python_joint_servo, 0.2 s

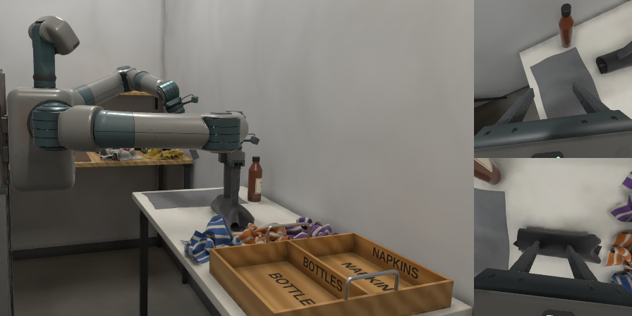R joints 91 29 -90 95 -89 90 -108, 626 -120 69, 0 0 -100, -8 -100 0, 70. L joints 115 42 -106 124 81 -77 68, 592 184 180, 43 0 -90, -24 -97 -11, 100. Torso joints 604. Base. Camera 32 -1506 445, 40 90 -16, 92 -40 4
right.servo_j([1.583, 0.501, -1.568, 1.666, -1.559, 1.579, -1.893])
right.gripper.move(0.070)
left.servo_j([2.011, 0.738, -1.846, 2.164, 1.413, -1.342, 1.180])
left.gripper.move(0.100)
torso.move(0.604)
base.move(0.000, 0.000, 0.000)

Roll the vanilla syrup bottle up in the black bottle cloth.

right.servo_j([1.580, 0.485, -1.570, 1.609, -1.564, 1.579, -1.934])
left.servo_j([2.011, 0.738, -1.845, 2.163, 1.414, -1.341, 1.179])
